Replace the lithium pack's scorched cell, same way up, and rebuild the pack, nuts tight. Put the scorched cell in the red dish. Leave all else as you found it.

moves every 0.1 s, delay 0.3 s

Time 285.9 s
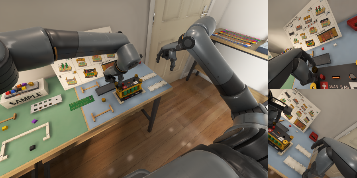C547 R542581374499600501446499584053t517499624i528593626m506544575r487540567e603585296 L477601358499600500585501447011t517474623i525436625m506456575r487460566e438523286

L500500500500507500500t500492498i499511496m500500498r500500499
L499500500500513500500t501484495i498519493m500500497r500500497
L499500500500519500500t502478492i498523490
L499500500500525500500m500500497r500500497
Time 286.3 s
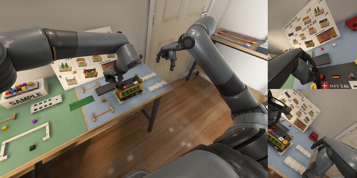C547 R542581374499600501446499584053t517499624i528593626m506544575r487540567e603585296 L477601358499600500582501443009t517472623i525438625m506456575r487460566e437523286

L499500500500529500500t503479493m500500497r500500497
L499500500500531499500t503486496i499516494m500500497r500500497
L500500500499531499500t503489497i499513495m500500497r500500497
L500500500499532500500t503486496i499516494m500500497r500500497
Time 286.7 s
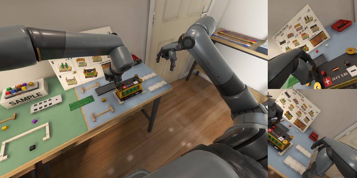C547 R542581374499600501446499584053t517499624i528593626m506544575r487540567e603585296 L477601359499600500561501420005t516470622i525440624m506456571r487460563e431521284

L500500501499532500500t502484495i498518493m500500497
L501500500500531499500t501481494i498520492m500500497r500499498
L500500499500495500500t501480494i498522491m500500497
L499500499r500499499
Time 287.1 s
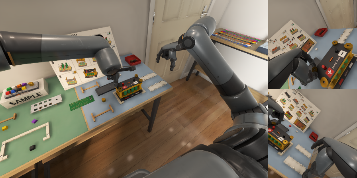C547 R542581374499600501446499584053t517499624i528593626m506544575r487540567e603585296 L477600359499600500517500401006t518470623i525440625m506456567r487460559e419521280

Lm500499498r500499499
Lr500499499
hold
Rt500502500 Lt503485495i499516493
